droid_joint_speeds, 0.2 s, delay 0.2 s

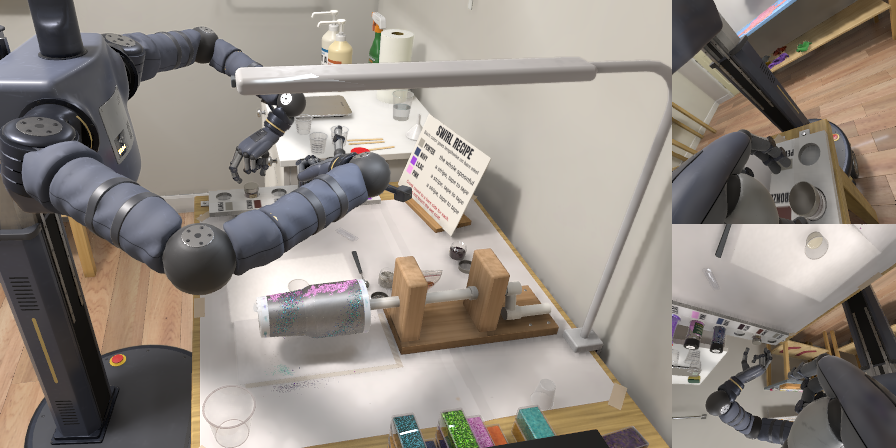R joints 78 40 -77 83 146 -78 134, 510 -28 307, -12 98 16, -53 7 -85, 72, tips 15 -13 123, 15 106 124, 6 43 76, -10 41 66, -21 39 60. L joints 72 67 -92 105 -66 92 67, 339 306 78, -7 2 -100, 86 50 -5, 56, tips 15 -11 124, 24 -82 126, 6 -83 126, -10 -40 66, -22 -39 60. Torso joints 662. Base. Camera 458 -1023 811, 7 83 -56, 100 -6 3

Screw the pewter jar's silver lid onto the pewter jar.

[0.09, -0.02, -0.09, -0.03, -0.32, -0.04, -0.12, 0.49, 0.001, 0.040, 0.000, 0.000, -0.040, 0.002, 0.000, 0.000, 0.000, 0.000, 0.000, 0.000, 0.000, 0.000, 0.000, 0.04, -0.07, 0.04, 0.06, -0.06, -0.07, 0.04, 0.41, 0.000, 0.000, 0.000, 0.000, 0.000, 0.000, 0.000, 0.000, 0.000, 0.000, 0.000, 0.000, 0.000, 0.000, 0.000, 0.000, 0.000, 0.000, 0.00]
